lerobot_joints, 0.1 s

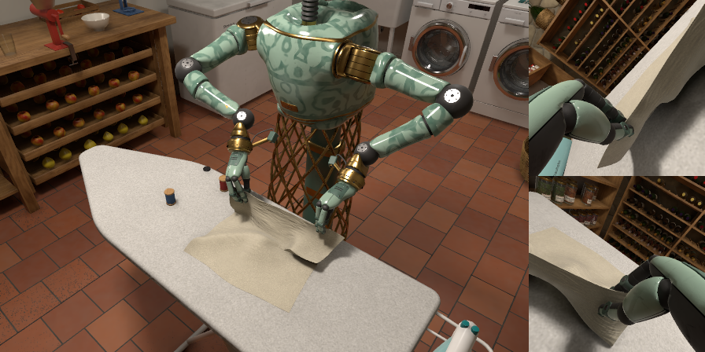R joints 78 13 70 104 -159 -60 114, 400 75 956, 6 35 -93, 98 16 12, 0, tips 15 29 105, 19 42 105, 3 41 107. L joints 115 88 18 132 -18 44 -75, 357 279 950, 31 -1 -95, -95 0 -31, 0, tips 15 -34 105, 16 -44 106, 4 -42 106. Torso joints 794. Camera 958 620 1618, -60 -52 -61, -65 76 0
{"right_j1.pos": 78.2, "right_j2.pos": 13.1, "right_j3.pos": 70.3, "right_j4.pos": 104.2, "right_j5.pos": -158.9, "right_j6.pos": -59.5, "right_j7.pos": 114.5, "right_grip.pos": 0, "right_thumb_x.pos": 14.9, "right_thumb_y.pos": 29.1, "right_thumb_z.pos": 105.4, "right_index_x.pos": 18.6, "right_index_y.pos": 41.8, "right_index_z.pos": 105.4, "right_middle_x.pos": 3.5, "right_middle_y.pos": 40.8, "right_middle_z.pos": 106.5, "left_j1.pos": 115.0, "left_j2.pos": 88.1, "left_j3.pos": 17.7, "left_j4.pos": 131.6, "left_j5.pos": -18.0, "left_j6.pos": 43.7, "left_j7.pos": -75.0, "left_grip.pos": 0, "left_thumb_x.pos": 15.5, "left_thumb_y.pos": -33.9, "left_thumb_z.pos": 105.0, "left_index_x.pos": 15.7, "left_index_y.pos": -44.0, "left_index_z.pos": 105.8, "left_middle_x.pos": 4.0, "left_middle_y.pos": -41.9, "left_middle_z.pos": 105.5, "t1.pos": 794.4}

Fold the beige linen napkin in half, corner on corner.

{"right_j1.pos": 78.9, "right_j2.pos": 14.1, "right_j3.pos": 70.4, "right_j4.pos": 105.4, "right_j5.pos": -157.7, "right_j6.pos": -60.5, "right_j7.pos": 114.5, "right_grip.pos": 1, "right_thumb_x.pos": 12.6, "right_thumb_y.pos": 34.7, "right_thumb_z.pos": 103.8, "right_index_x.pos": 17.7, "right_index_y.pos": 37.7, "right_index_z.pos": 104.0, "right_middle_x.pos": 3.2, "right_middle_y.pos": 37.7, "right_middle_z.pos": 104.5, "left_j1.pos": 115.0, "left_j2.pos": 88.2, "left_j3.pos": 17.7, "left_j4.pos": 131.4, "left_j5.pos": -18.0, "left_j6.pos": 43.7, "left_j7.pos": -75.2, "left_grip.pos": 0, "left_thumb_x.pos": 13.8, "left_thumb_y.pos": -49.8, "left_thumb_z.pos": 98.6, "left_index_x.pos": 16.7, "left_index_y.pos": -33.2, "left_index_z.pos": 101.6, "left_middle_x.pos": 4.0, "left_middle_y.pos": -37.2, "left_middle_z.pos": 102.9, "t1.pos": 794.4}
